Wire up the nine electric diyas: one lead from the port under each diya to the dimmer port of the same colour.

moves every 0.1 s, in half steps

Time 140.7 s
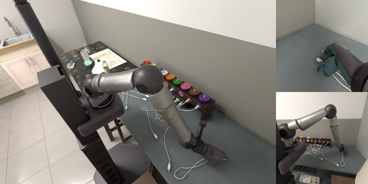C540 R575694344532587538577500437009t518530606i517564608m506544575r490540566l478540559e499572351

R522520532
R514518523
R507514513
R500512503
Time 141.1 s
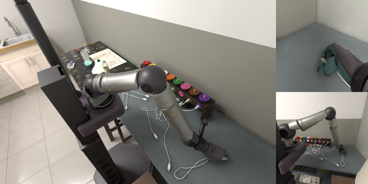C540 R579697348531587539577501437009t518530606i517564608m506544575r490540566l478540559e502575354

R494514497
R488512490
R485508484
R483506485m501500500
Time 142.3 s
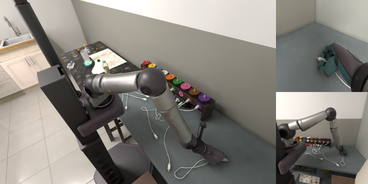C540 R577699345532587538578499437001t518534605i523557607m506543573r490540565l479540558e502576352

Rt503522486i503480484m500500497r500500497l501500497
R496506501t504524486i501478484m500500497r500500497
Ri504477483m500500497l500500498
Rt505524484m500500497r500500497l500500498
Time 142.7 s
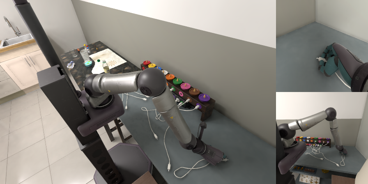C540 R577699345532587538577499437001t517534606i519558608m506543569r490540561l479540555e502576352

Rm500500497l500501498
Rm500500497r500501497l500501498
hold
Rm500501497r500501497l500501498
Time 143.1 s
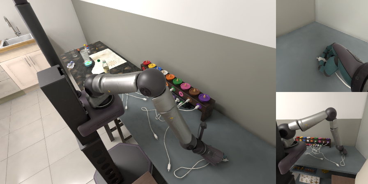C540 R577699345532587539577500437001t517535606i519558608m506543565r490541559l478541553e501576352

R496500501
R494490503
R490470504m500501499r500501499l500501499
R484448509t503522485i505478483
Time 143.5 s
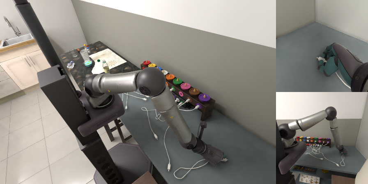C540 R576698345531587539577501437001t518535606i519558608m506544563r490542557l478542551e501575352

R470430520501502499500t502518489i504481487m500501498r500501499l500501499
R455420534500504500500t501514492i503485490r500501498l500501498
R444418548500504500500t501511494i503488492l500500499
R438420559500506500500r499501499
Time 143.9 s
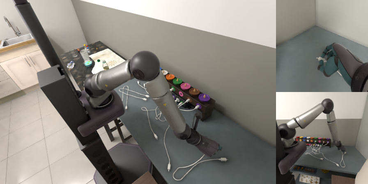C540 R570686350532587538576500435002t518534606i519558608m506545561r490543555l478543550e497562357

R430430563500508500500t501514493i502486491m500500501r499501500l501499501
R426438570500512500500t502516492i501484489
R422450574500514500500t503518490i502482487r500500501
R417458578500516500500t504521488i504480485e485442597
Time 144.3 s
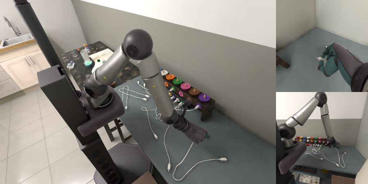C540 R558674362535587536572500430002t518534606i518558608m506545562r490543556l478542550e493549370

R416464580500518500500t503523485i505478483
R414466581500520500500t503524484i506477482
R414470581500520500500
R416472583500518500500
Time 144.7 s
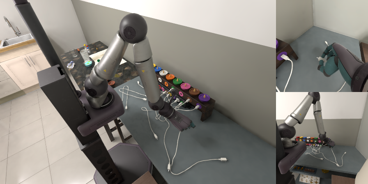C540 R546670374538586533564500424002t518534606i518558608m506545562r490543556l478542551e490541386

R418480586500516500500
R423486590500514500500
R427494594500514500500
R429498597500512500500
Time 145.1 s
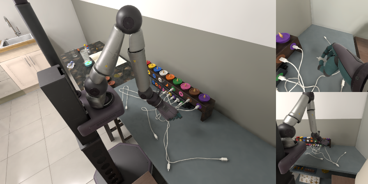C540 R532667390542586529557500418002t519534606i518557608m506545562r490543556l478542551e486537400

R431500599500512500500t502521487i505480485
R431502599500512500500t502517490i504483488m500500499r500501498l500501499
R431502599500512500500t501512494i503487492
R429504597501512501500t501511494i503488492r500501499
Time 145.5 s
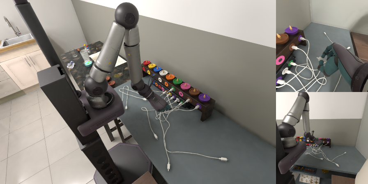C540 R521667407544586526551500414002t519534606i518557608m506545561r490544554l478543550e483537415

R429502597501512501500l500499501
R431504599501512501500
R435506600500510500500t501513494i503487492m500500501r500499501
R441510600t501512494
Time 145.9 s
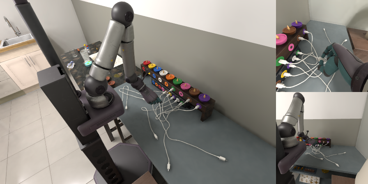C540 R512668421545586524546500411002t518534606i518557608m506545561r490544555l477542550e478538427

R449516603t501511494i503488492
R456520605500498503500l501500500
R462524608500494503500
R467526608500492500500
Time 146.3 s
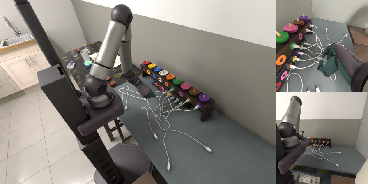C540 R504671441544587523547500412002t518534606i518557608m506545562r490543556l478542551e475542438

R476526608497490497500
R489528607493488496500
R511536602486488491500
R534546591481488485500
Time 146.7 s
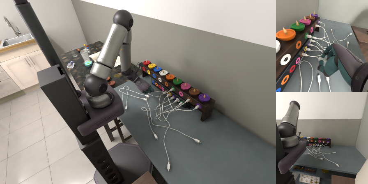C540 R502676457545586522551496414002t518534606i518557608m506545562r490543556l478542551e474549449

R552560569481490485500
R557570548485492487500
R553568530t501514493i503486490
R546560517t501516491i504484488
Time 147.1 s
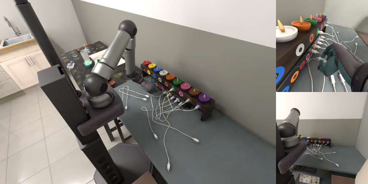C540 R511686467550585516554484418002t518534606i519557608m506545562r490543556l478542551e477564459

R535542511t501519490i504482487
R522526506t501518490
R513512502500500500500t501514493i503486491m500500499r500501499
Rt501511494i503488492
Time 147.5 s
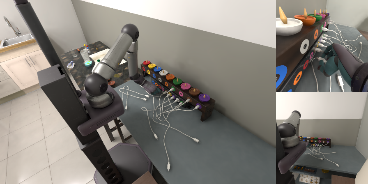C540 R516692469551585516555483418002t518534606i518557608m506545562r490543555l478542551e479570461

hold
Rm500500501
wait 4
R500500494
hold
